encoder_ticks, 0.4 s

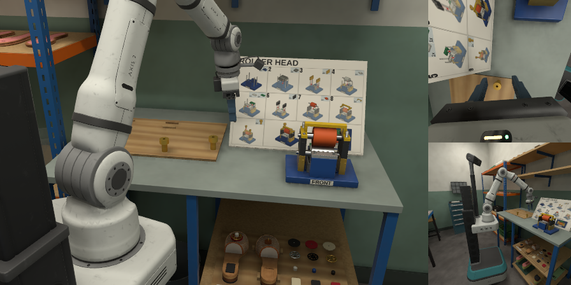R joints 6 21 105 -2 45 59, 591 -57 141, 15 -4 -99, -89 -45 -12, 54. Torso joints 417. Base. Camera -446 -480 547, 83 38 -41, 42 -91 1
2111,2284,3244,2023,2562,2723,54,417,0,0,2048

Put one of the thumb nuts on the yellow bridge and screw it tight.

2049,2355,3207,2052,2622,2738,54,417,0,0,2048
